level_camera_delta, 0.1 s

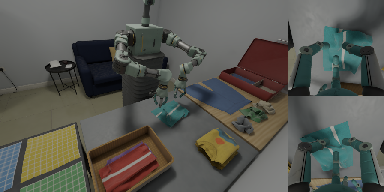R 168 588 673, 2 100 -3, 12 3 99, 36, tips 0 -26 146, 23 13 147, -23 13 146. L 330 588 802, 2 100 -2, 97 -2 -26, 36, tips 0 26 146, 23 -13 146, -23 -13 146. Base. Camera 1492, 5 61 79, 100 -8 0

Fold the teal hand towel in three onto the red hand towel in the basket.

R476514524502520501499t500499500i501501500m500500500 L482514523502474501500t500501500i500500500m499499500 B500500500
